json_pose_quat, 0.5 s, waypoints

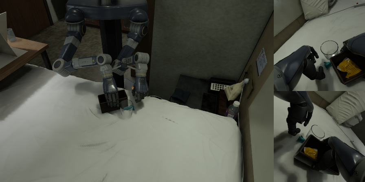R 531 53 707, 7 2 -100, 96 28 7, 78, tips 15 2 125, 21 100 126, 4 90 126, -13 91 122, -27 96 107. L 542 171 718, 7 -28 -96, -97 -26 0, 20, tips 17 -22 107, 17 -70 108, 6 -43 74, -10 -41 66, -21 -39 59. Base. Camera 1294 149 1481, -73 3 -68, 3 100 1
{"right": {"position": [0.531, 0.053, 0.707], "rotation": [0.021, 0.599, 0.800, 0.029], "gripper": 0.078, "thumb": [0.015, 0.002, 0.125], "index": [0.021, 0.100, 0.126], "middle": [0.004, 0.090, 0.126], "ring": [-0.013, 0.091, 0.122], "little": [-0.027, 0.096, 0.107]}, "left": {"position": [0.542, 0.171, 0.718], "rotation": [0.088, 0.785, -0.603, 0.114], "gripper": 0.020, "thumb": [0.017, -0.022, 0.107], "index": [0.017, -0.070, 0.108], "middle": [0.006, -0.043, 0.074], "ring": [-0.010, -0.041, 0.066], "little": [-0.021, -0.039, 0.059]}, "base": [0.000, 0.000, 0.000]}

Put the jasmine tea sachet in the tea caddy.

{"right": {"position": [0.531, 0.053, 0.708], "gripper": 0.063, "thumb": [0.013, 0.044, 0.120], "index": [0.022, 0.086, 0.129], "middle": [0.004, 0.083, 0.125], "ring": [-0.013, 0.088, 0.122], "little": [-0.026, 0.092, 0.109]}, "left": {"position": [0.545, 0.164, 0.692], "rotation": [0.096, 0.778, -0.610, 0.120], "gripper": 0.016, "thumb": [0.017, -0.024, 0.106], "index": [0.017, -0.067, 0.107]}}
